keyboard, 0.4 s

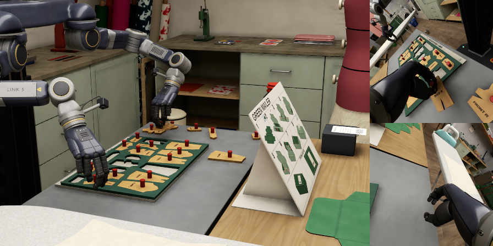R -233 500 1172, 0 100 0, 63 0 -78, 30, tips 15 24 124, 24 69 125, 6 69 125, -10 40 66, -22 39 60. L -95 536 1795, 0 100 0, 54 0 84, 8, tips 15 -34 124, 23 -57 126, 6 -56 126, -9 -40 63, -21 -39 57. Base. Camera 612, 0 29 96, 100 1 0

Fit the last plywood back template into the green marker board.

L> a20 r2 s17 k2 e40 l2 x8
